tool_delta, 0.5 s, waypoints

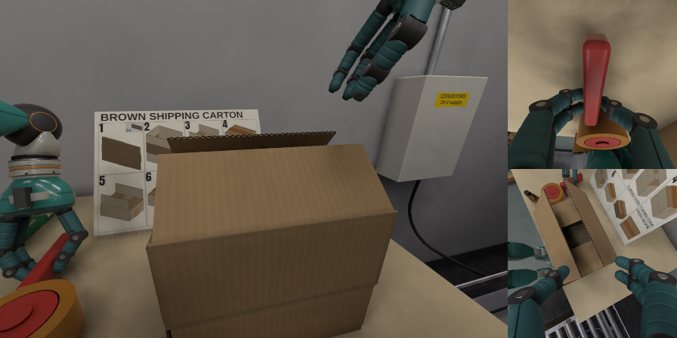R 122 -14 264, -43 89 13, 17 -6 98, 66, tips 0 -42 145, 12 41 147, -12 41 147. L -341 263 251, 12 93 -36, 94 1 34, 16, tips 0 16 145, 12 -17 146, -12 -17 147. Base. Head 0 20. Camera 300, 0 34 94, 100 0 0

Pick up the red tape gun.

R500500500500500500499t500500500i500500500m500499500 L430500425500466500485t500477488i500519493m500520492
